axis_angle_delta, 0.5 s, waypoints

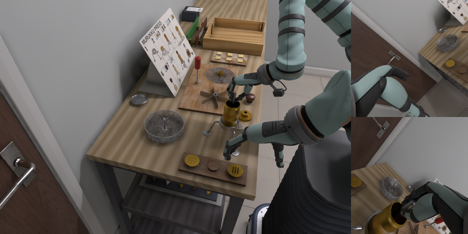R 439 -83 197, 23 -2 -97, 97 -8 23, 2, tips 13 31 104, 21 47 106, 5 45 105. L 380 260 320, 0 0 -100, -100 0 0, 81, tips 13 10 103, 18 -89 104, 3 -90 105. Base. Camera 440 589 709, 22 -70 -68, -96 -28 -2

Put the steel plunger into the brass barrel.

right position: 0.1 0.0 -0.2; rotation: 0.09 0.98 -0.20 0.1; gripper: 7.0; thumb: -0.1 -3.6 0.0; index: -0.2 3.9 0.0; middle: -0.1 3.9 0.2
left position: 0.1 0.0 0.0
base: 0.0 0.0 0.0
